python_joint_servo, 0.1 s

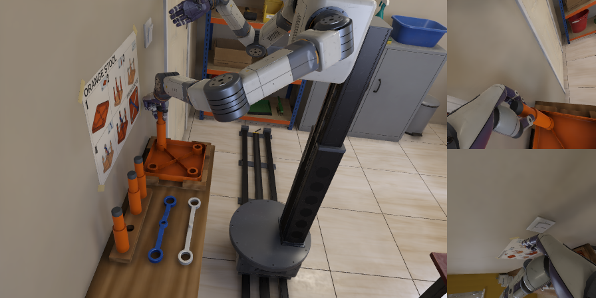R joints 26 32 -12 124 -105 56 -81, 506 -65 544, -3 99 14, 90 8 -43, 96, tips 15 -12 123, 21 106 124, 4 106 125, -13 107 122, -28 104 102. L joints 67 35 -94 86 68 -35 5, 581 77 173, 1 0 -100, -62 79 0, 13, tips 29 -33 123, 23 -68 126, 5 -54 123, -10 -42 56, -22 -42 51. Torso joints 886. Base. Camera 347 1073 839, -2 -78 -62, -99 -5 10
right.servo_j([0.453, 0.552, -0.207, 2.167, -1.833, 0.983, -1.419])
right.gripper.move(0.096)
right.move_thumb(0.015, -0.012, 0.123)
right.move_index(0.021, 0.106, 0.124)
right.move_middle(0.004, 0.106, 0.125)
right.move_ring(-0.013, 0.107, 0.122)
right.move_little(-0.028, 0.104, 0.102)
left.servo_j([1.170, 0.610, -1.638, 1.502, 1.192, -0.613, 0.082])
left.gripper.move(0.013)
left.move_thumb(0.029, -0.033, 0.123)
left.move_index(0.023, -0.068, 0.126)
left.move_middle(0.005, -0.054, 0.123)
left.move_ring(-0.010, -0.042, 0.056)
left.move_little(-0.022, -0.042, 0.051)
torso.move(0.886)
base.move(0.000, 0.000, 0.000)

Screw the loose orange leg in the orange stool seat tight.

right.servo_j([0.450, 0.553, -0.205, 2.170, -1.832, 0.982, -1.421])
left.servo_j([1.085, 0.607, -1.536, 1.559, 0.928, -0.721, 0.392])
left.gripper.move(0.017)
left.move_thumb(0.027, -0.030, 0.123)
left.move_index(0.023, -0.071, 0.125)
left.move_middle(0.005, -0.058, 0.123)
left.move_ring(-0.010, -0.042, 0.057)
left.move_little(-0.021, -0.041, 0.052)
